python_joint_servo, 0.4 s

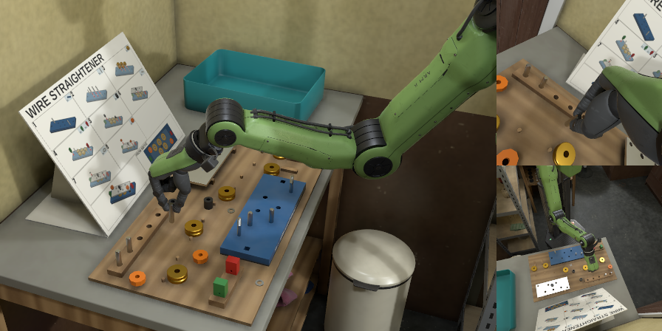R joints 24 14 85 -75 22, 611 -296 85, 1 0 -100, 91 -40 1, 0, tips 15 35 124, 16 55 126, 7 45 63, -10 42 56. Torso joints 757. Base. Camera 621 657 808, -14 -82 -55, -99 15 2
arm.servo_j([0.421, 0.252, 1.488, -1.302, 0.385])
arm.gripper.move(0.000)
arm.move_thumb(0.015, 0.035, 0.124)
arm.move_index(0.016, 0.055, 0.126)
arm.move_middle(0.007, 0.045, 0.063)
arm.move_ring(-0.010, 0.042, 0.056)
torso.move(0.757)
base.move(0.000, 0.000, 0.000)

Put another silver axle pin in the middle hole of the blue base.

arm.servo_j([0.129, 0.368, 1.858, -1.453, 0.636])
arm.move_thumb(0.016, 0.048, 0.120)
arm.move_index(0.018, 0.041, 0.121)
base.move(0.000, 0.000, 0.001)
